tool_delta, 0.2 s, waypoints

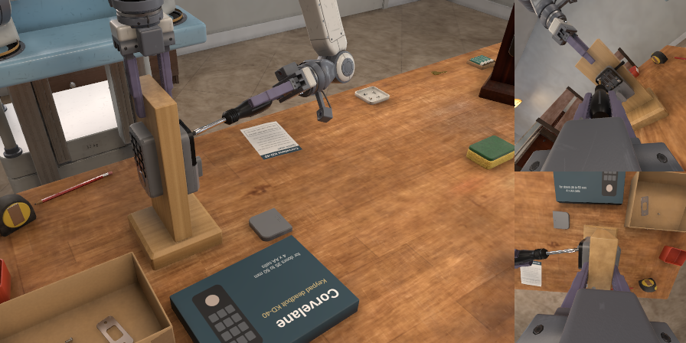R -165 364 664, 0 100 -1, -86 0 -51, 35. L -16 423 772, -74 -1 -68, -52 65 56, 29. Camera 649, 0 60 80, 100 1 0

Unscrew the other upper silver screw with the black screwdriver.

R498498507500499499490 L499502498499500573490
